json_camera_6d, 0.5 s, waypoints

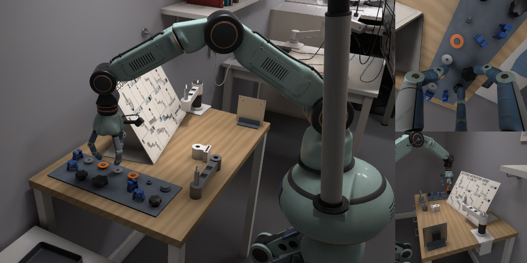R -264 74 1194, -3 88 48, -43 42 -80, 55, tips 0 -36 147, 31 18 147, -31 18 146. Base. Camera 1529, 5 -88 -48
{"arm": {"position": [-0.264, 0.074, 1.194], "rotation": [0.904, 0.229, -0.360, -0.426, 0.423, -0.800], "gripper": 0.055, "thumb": [0.000, -0.036, 0.147], "index": [0.031, 0.018, 0.147], "middle": [-0.031, 0.018, 0.146]}, "base": [0.000, 0.000, 0.000]}

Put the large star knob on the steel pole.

{"arm": {"position": [-0.303, 0.124, 1.190], "rotation": [0.985, 0.116, -0.129, -0.169, 0.468, -0.867], "gripper": 0.055, "thumb": [0.000, -0.035, 0.147], "index": [0.031, 0.018, 0.147], "middle": [-0.030, 0.018, 0.146]}, "base": [0.000, 0.000, 0.000]}
